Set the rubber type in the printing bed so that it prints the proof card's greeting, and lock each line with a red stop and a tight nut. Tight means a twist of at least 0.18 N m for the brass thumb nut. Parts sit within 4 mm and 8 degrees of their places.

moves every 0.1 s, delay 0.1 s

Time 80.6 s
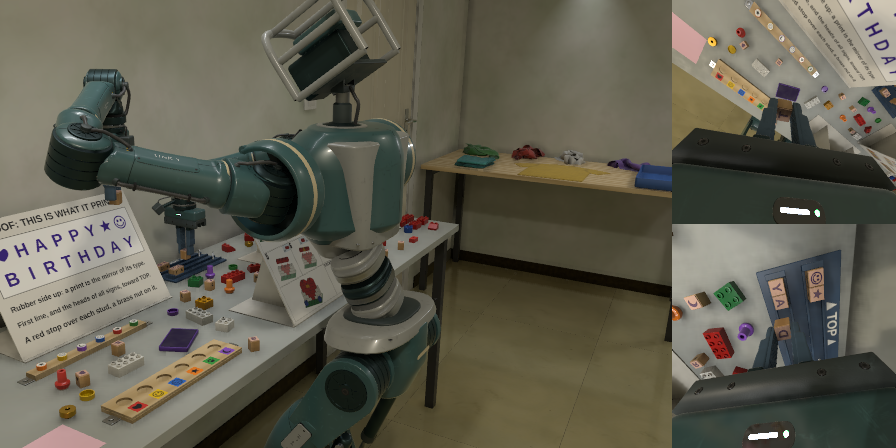C516 R398647678500600500412500548019e471572675 L391577562500600500501500600019e402544491

hold
hold
hold
hold
R501510498
R501519497
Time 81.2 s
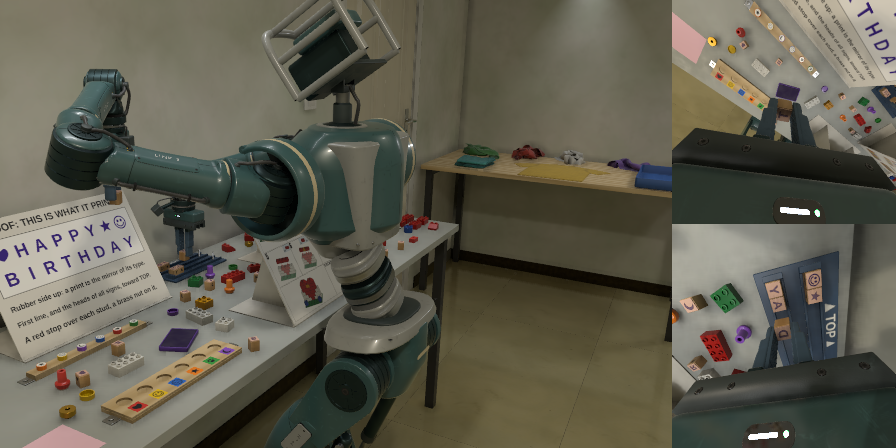C516 R398650677500600500412500548019e471573675 L391577562500600500501500600019e402544491

R500521497
R499516498
R498511497
R498506497
hold
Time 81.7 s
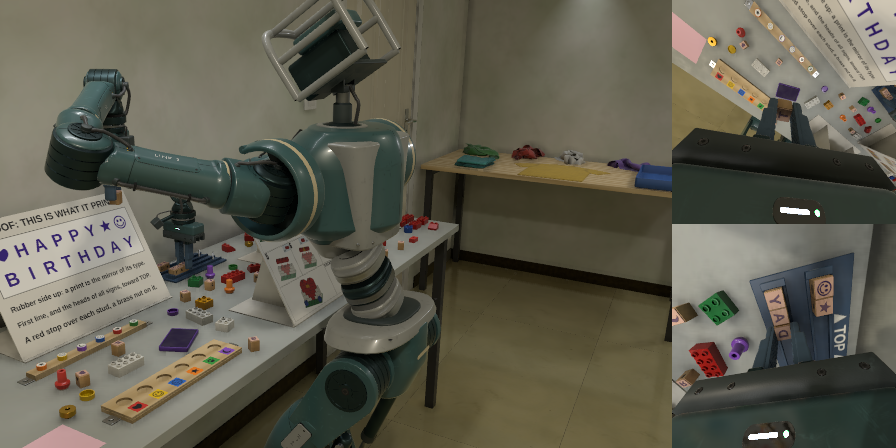C516 R397656676500600500412500548019e469578673 L391577562501600500501500600019e402544491

hold
R500500499500500500512
hold
hold
hold
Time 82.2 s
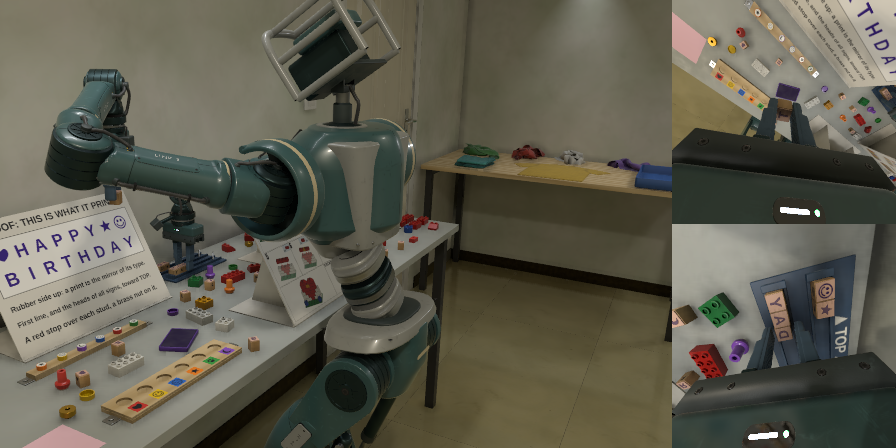C516 R397656676500600501412500548031e469578673 L391578562501600500501500600019e402544491

hold
hold
R501484500
R505469500499501500500
R520465503500504501503
R537469505501506501500e535470537
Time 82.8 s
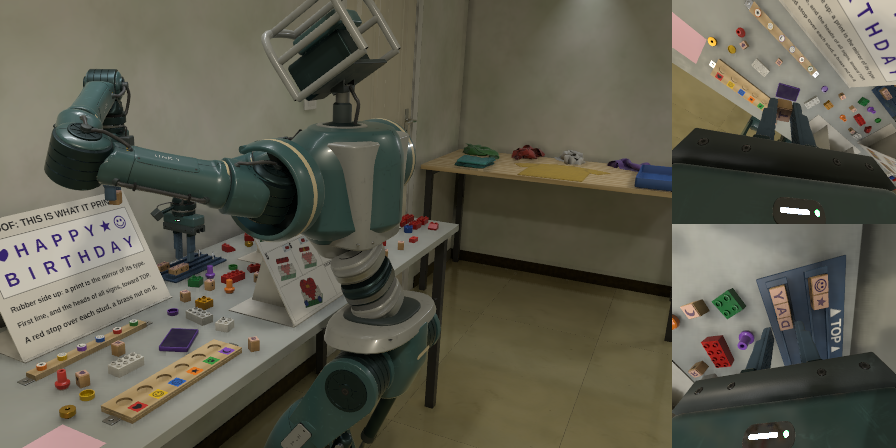C516 R403644677499600501414498551034e474571679 L390578562501600500501500600019e402544491

R547473509501507501500e543473538
R550476511500507500500
R552479513500507500500
R552479514500507500500
R552479514500507499500
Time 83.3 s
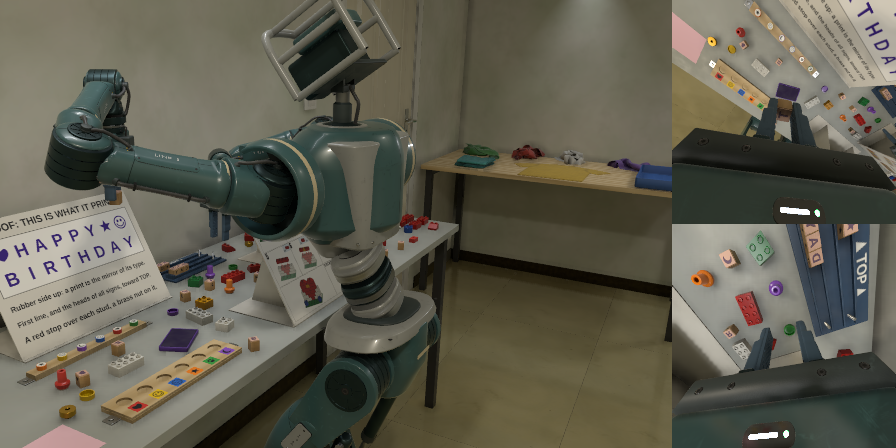C516 R430631682497600502421496562034e501560696 L391577562501600500501500600019e402544491

R552479515501507499500
R552479515501507499500
R551480516500506499500
R549483521499505499500
R548488527499504499500
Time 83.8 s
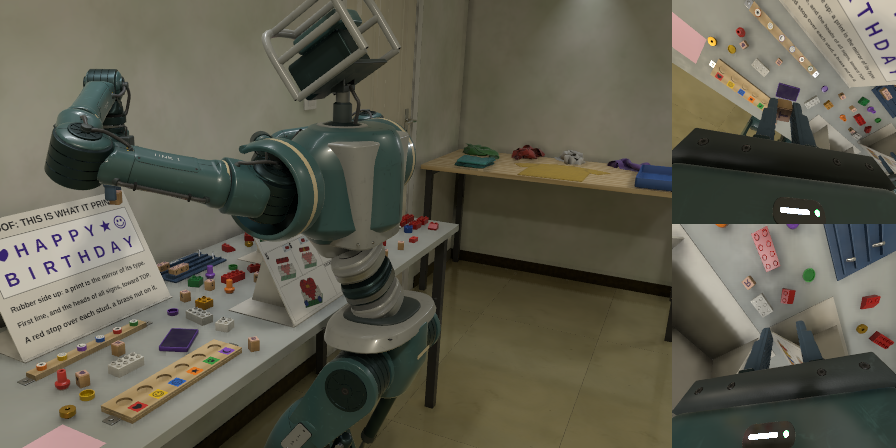C516 R455621689498600503428496570034e531558700 L391577562501600500501500600019e402544491

R544494534499504498500
R541499540499504497500
R539502542499504497500
R539503542500505498500
R541504540500507498500
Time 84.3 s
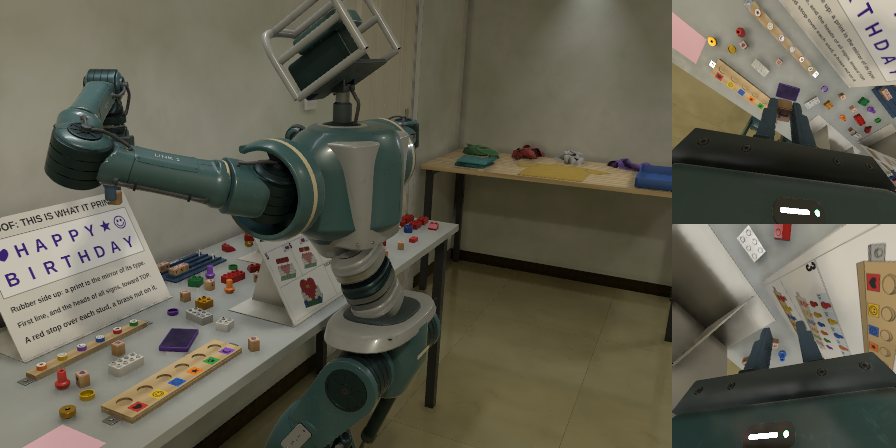C516 R478620709501600501434500575034e552562696 L391578562501600500501500600019e402544491

R543506537499509498500
R546510526499515498500
R550513513500522499500
R552517500501529499500e540514476
R551520491500533500500e541517472
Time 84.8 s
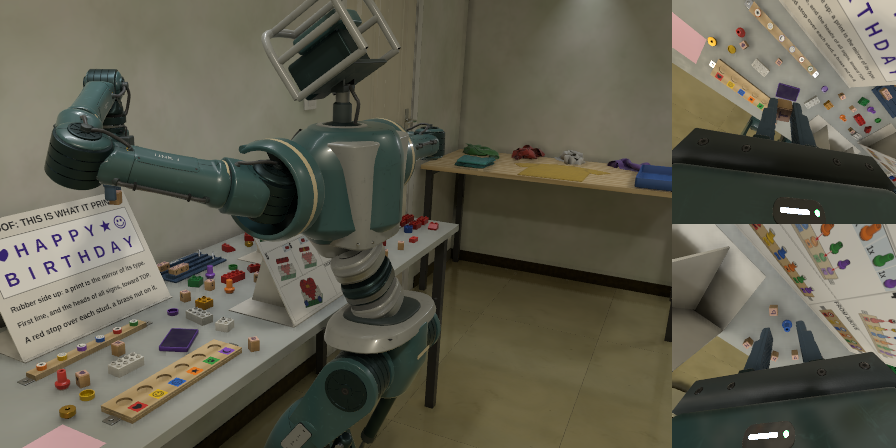C516 R508628719503600499469502595034e571567687 L391578562501600500501500600019e402545491

R550522486500534501500e541517467
R550522485500534500500e539513464
R550522485500535500500e535511462
R549522486500535501500e532508460
R550523485500535500500e529508458
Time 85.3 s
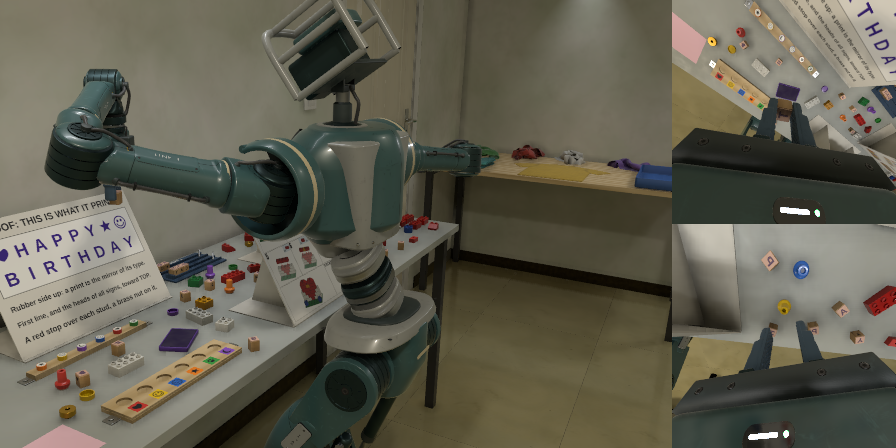C516 R535640710501600499534501594034e591574666 L391578562501600500501500600019e402544491

R548522484500535500500e525509457
R540518486501530500500e519507462
R530514490501522500500e512504472
R516508495500512500500e506503485
R506503498e502501495
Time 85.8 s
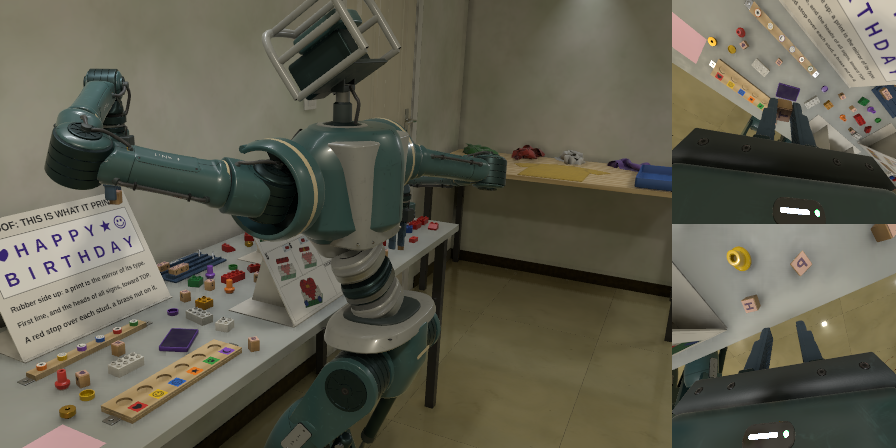C516 R550647704500600500569500573034e599578648 L391577562500600500501500600019e402544491

hold
R499499500500500500500
hold
hold
R488501498500498500500
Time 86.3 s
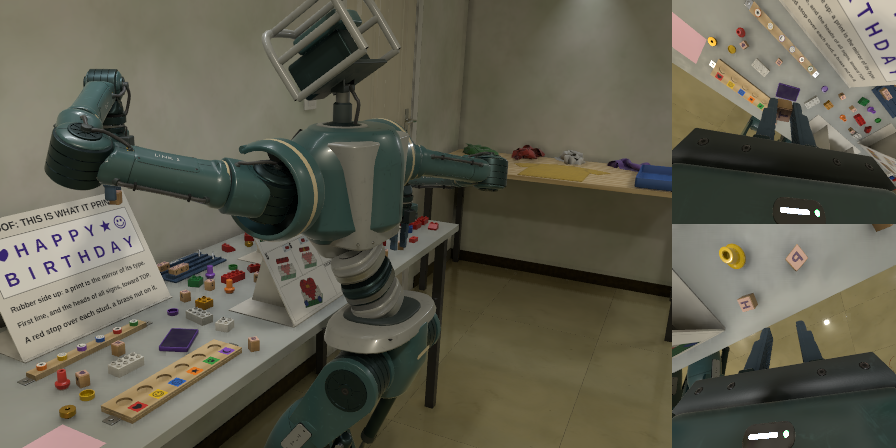C516 R551647704500600500569500572034e599578648 L391577562501600500501500600019e402544491

R476502495500497500500
R469505494500497500500
R469509493500496500500e489504520
R478516495e491504516
R488522497e492504512
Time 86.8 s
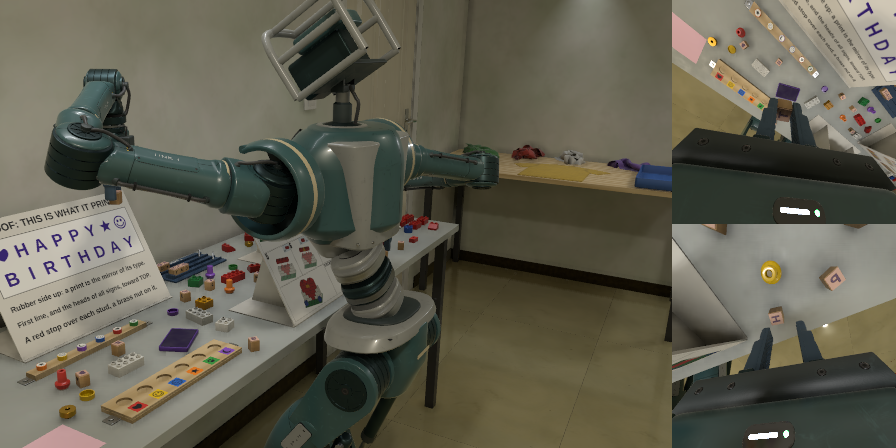C516 R536653701500600500565500576034e595578658 L391578562500600500501500600019e402544491

R496521499e495503507
R499515500e497502504
R500508500e498502502
R500503500
hold
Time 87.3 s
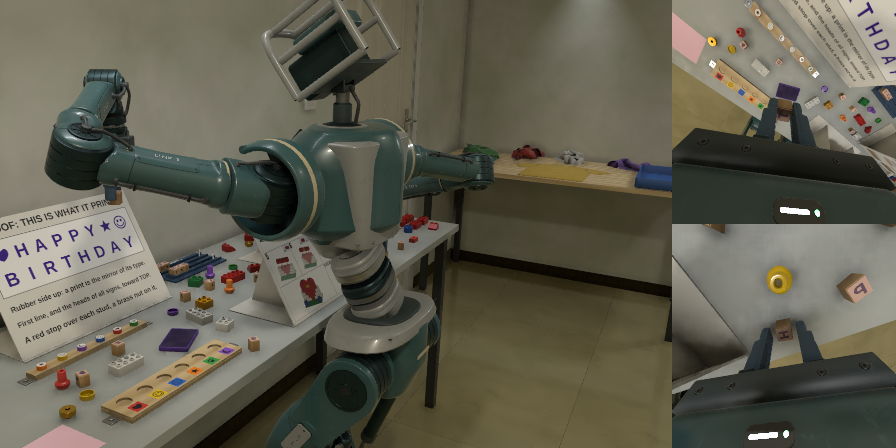C516 R536658701500600500565500576034e593579660 L391577562501600500501500600019e402544491

R501500500500500500476
hold
hold
hold
hold
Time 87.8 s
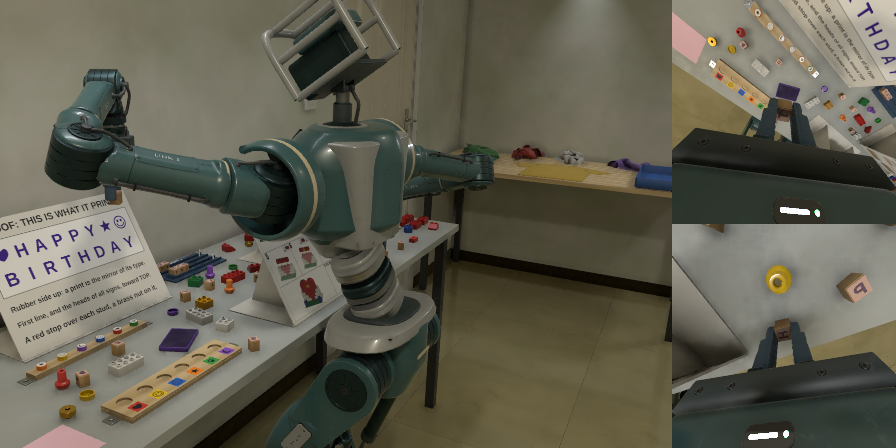C516 R536658701500600500565500576019e593579660 L391577562501600500501500600019e402544491

hold
R499484501
R495468503500498500500
R484463511501491500500e494496511
R471464520501483500500e482497527
R462466524500480499500e473493538
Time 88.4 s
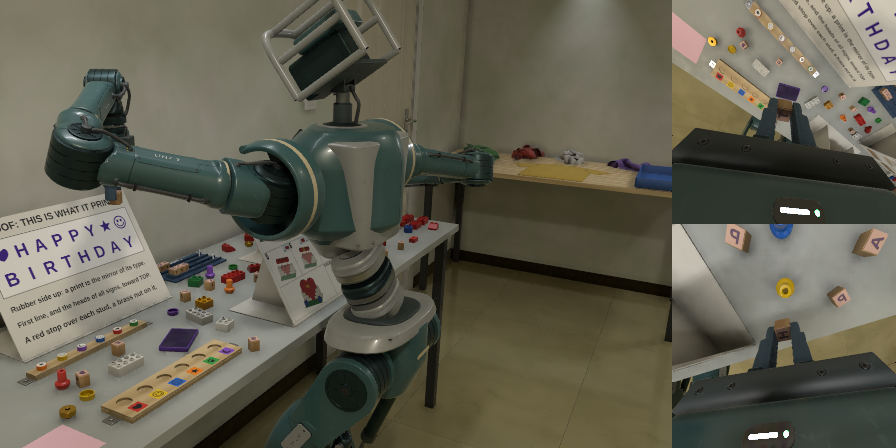C516 R529644706500600501554500584019e591577664 L391577562500600500501500600019e402544491

R459469525500479498500e468488541
R458470525501478499500e464487539
R457470524501479499500
R455472518501481500500
R452474510501483501500
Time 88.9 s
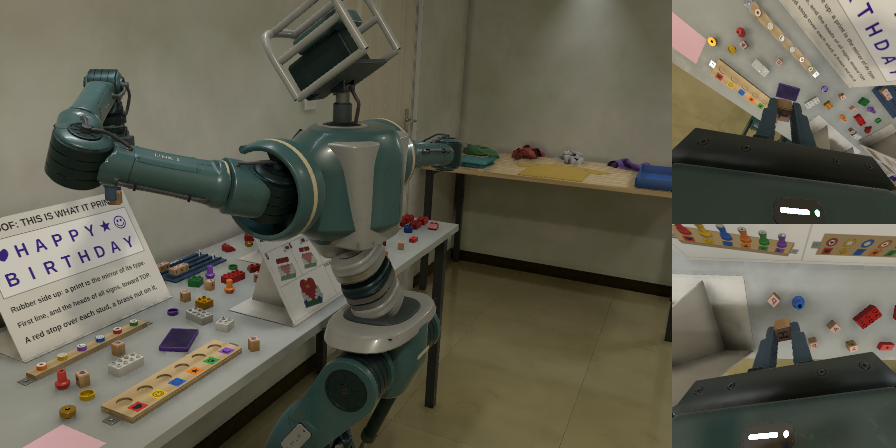C516 R506627720502600501518498598019e572569685 L391577562500600500501500600019e402544491

R450477500501486502500
R450481490500489502500
R453489476500492502500
R458496465500493501500
R461500459500494501500
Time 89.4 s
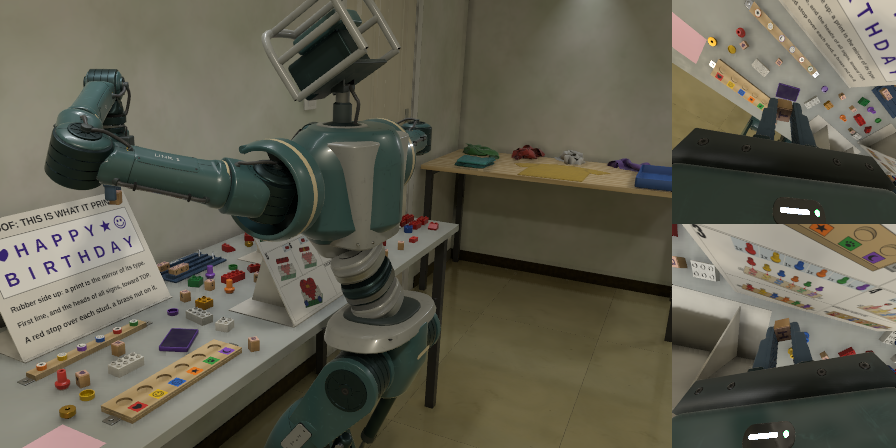C516 R480619712499600502498498600019e554562695 L391577562500600500501500600019e402544491

R461501458500494502500e467488508
R460501458499494501500e463484507
R460501459499493501500e459488506
R458505464499491501500e455492504
R455510470499489501500e450492501
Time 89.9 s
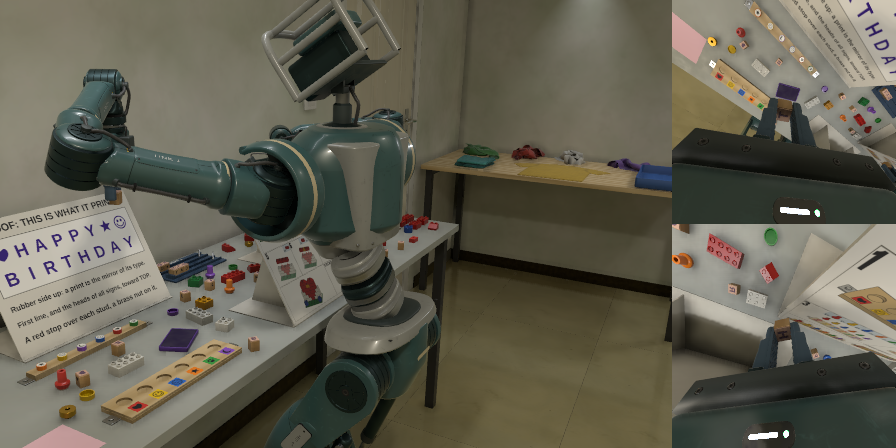C516 R457620691497600501485498599019e533555699 L391577562500600500501500600019e402544491

R452516479499485500500
R449520487500480500500
R449524492500477500500
R449526495500475500500
R449526496501473500500
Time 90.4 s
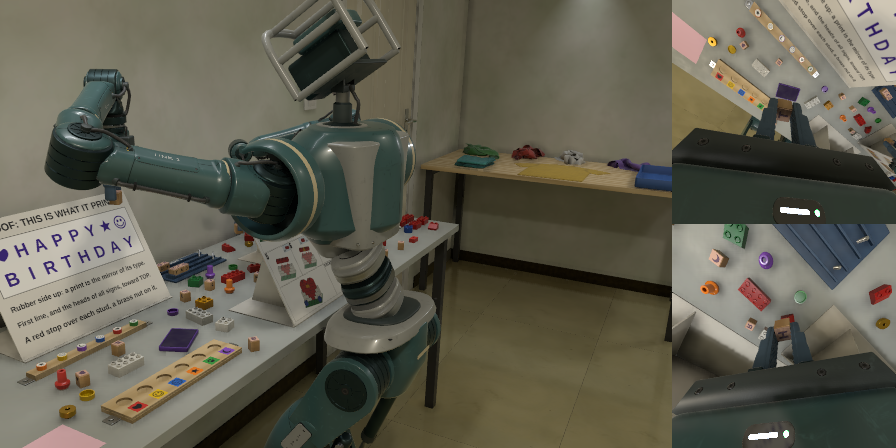C516 R427633683499600499445500584019e503558696 L391577562500600500501500600019e402544491

R449526497501473500500
R449526497501474500500
R451525497501475501500
R460521498501479501500
R471515500501484500500
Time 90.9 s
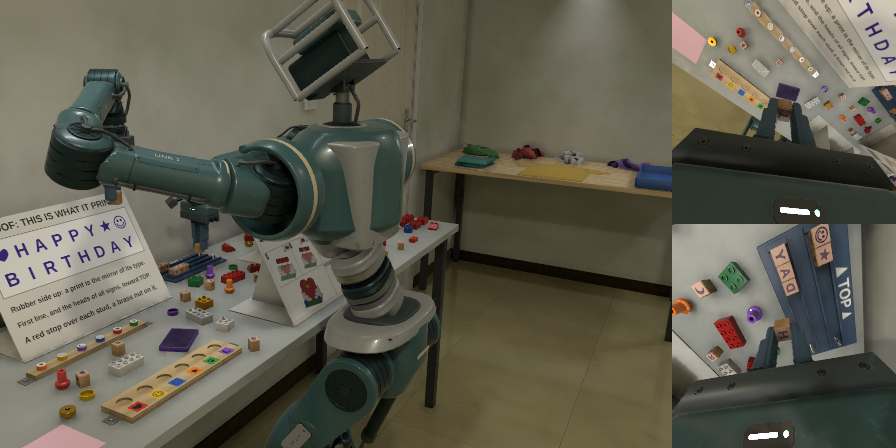C516 R404645681500600499416500555019e477569681 L391578562500600500501500600019e402544491

R485508501501491500500
hold
hold
R500499502
hold
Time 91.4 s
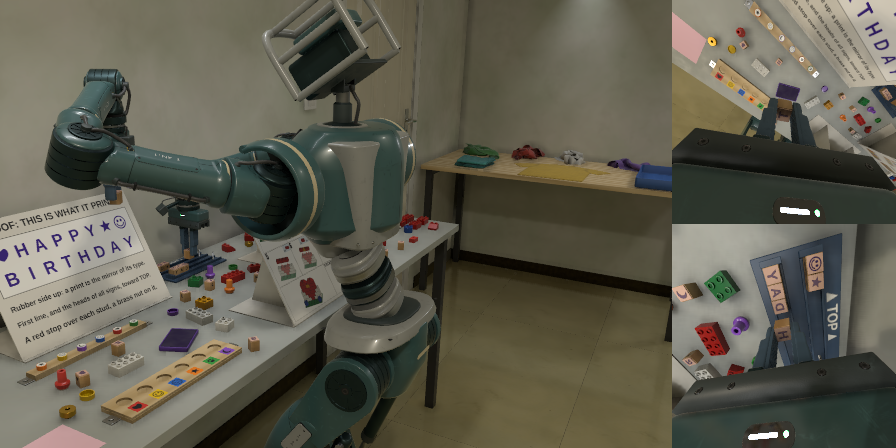C516 R400647682500600500412500548019e473571677 L391577562500600500501500600019e402544491

hold
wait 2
R500500501
hold
R501500501
hold
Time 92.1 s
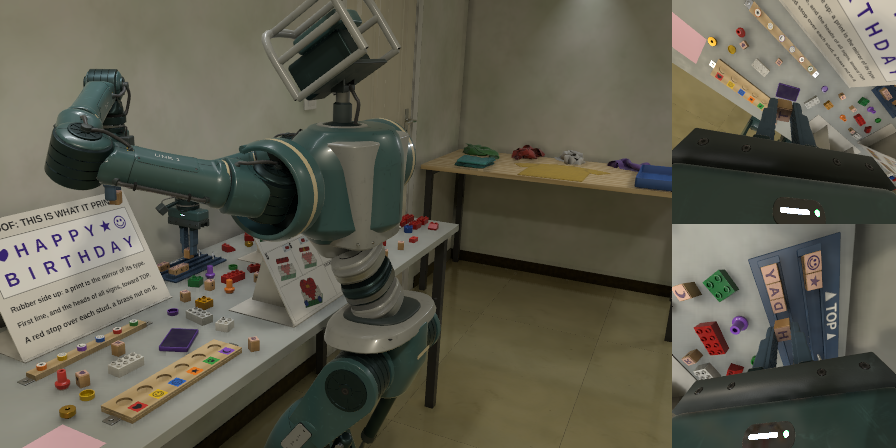C516 R400647682500600500412500548019e473571677 L391577562501600500501500600019e402544491

hold
hold
R499510499
R498519497
R499521497
R499516498
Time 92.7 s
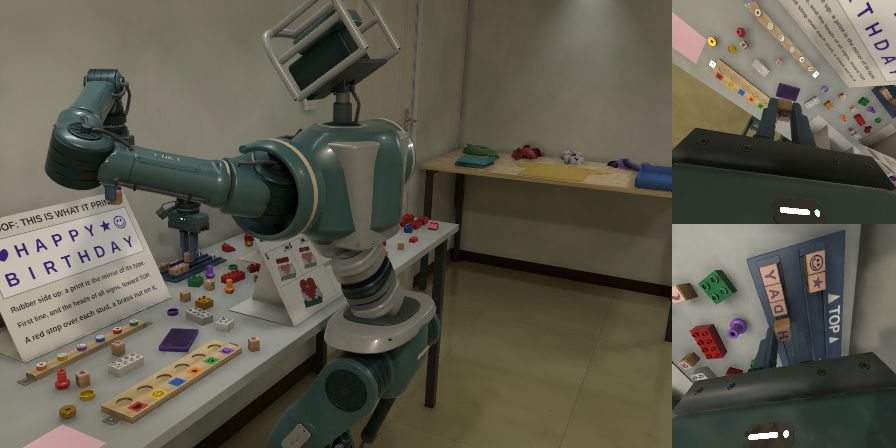C516 R400652681501600500412500548019e471575675 L391578562501600500501500600019e402544491

R499510498
R498505497
hold
hold
R499500499499500500512
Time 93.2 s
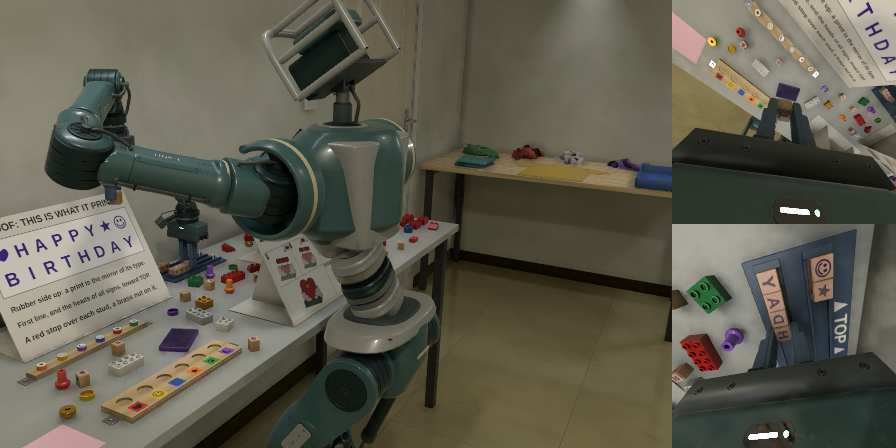C516 R400656681500600501412500548019e470576674 L391577562500600500501500600019e402544491

hold
hold
hold
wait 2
R501485500501500501500 L497500486500506500500
R503469499 L495500471500513500500
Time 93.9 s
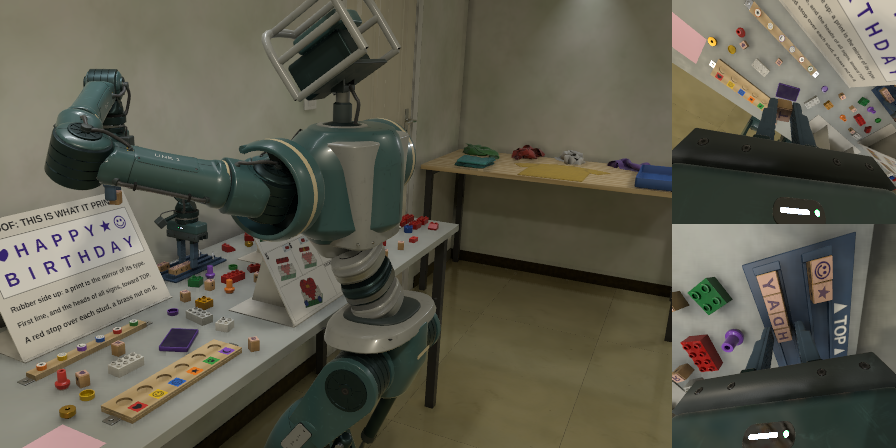C516 R399654680500600500412500548031e471575675 L390578560500600500505500600019e403545489

R513458499 L493500458500518500500
R524456498e525467527 L492500453500521500500
R533457499e533466528 L493501457499520500500
R538459498 L495501466499516500500
R541462497 L497501482500509500500
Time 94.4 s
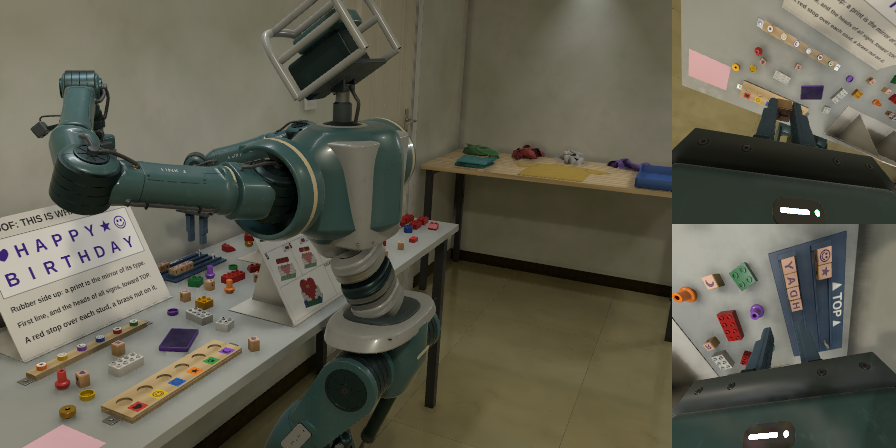C516 R413631679499600501412499548031e486559688 L386578538500600500538500593019e411552474

R541461497
R541462497
R541462498
R542463498 L500500500
R542463497
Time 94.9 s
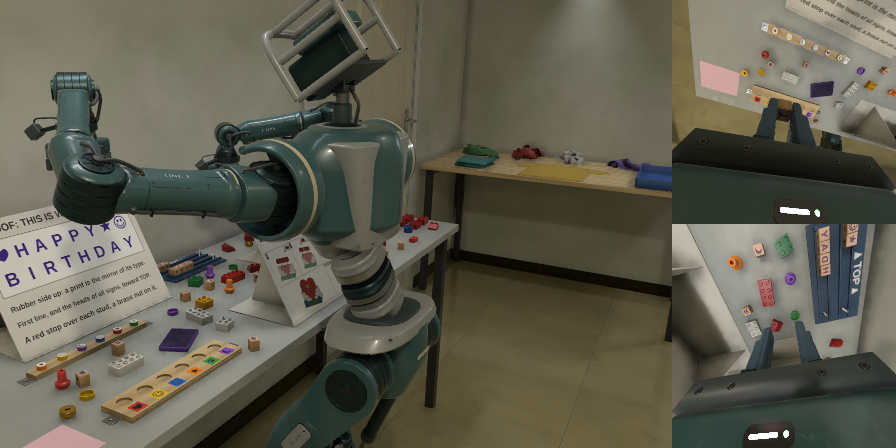C516 R432612677499600501412499548031e508549696 L385578537500600500540500592019e412553473

R543463497
R543463497e538490504
R543464498500499499500e538491502
R543465498
R543466498
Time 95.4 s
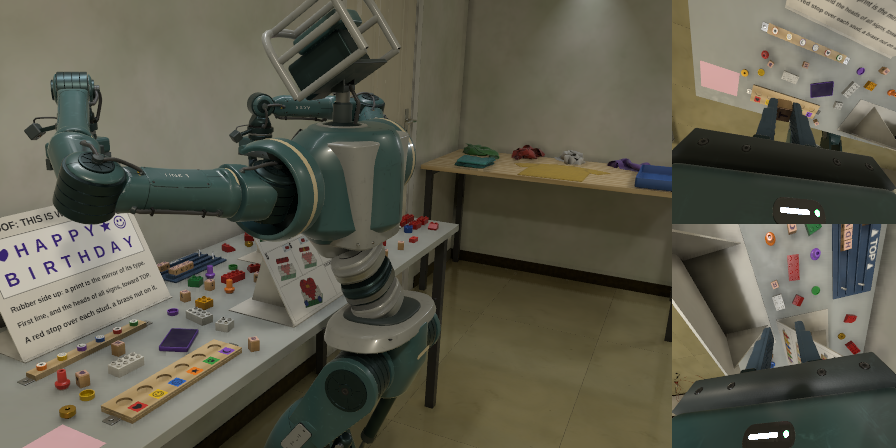C516 R457591675499600501412498548031e530545698 L385578537500600500540500592019e412553473

R542467498
R534473498
R524481498
R513490499
hold
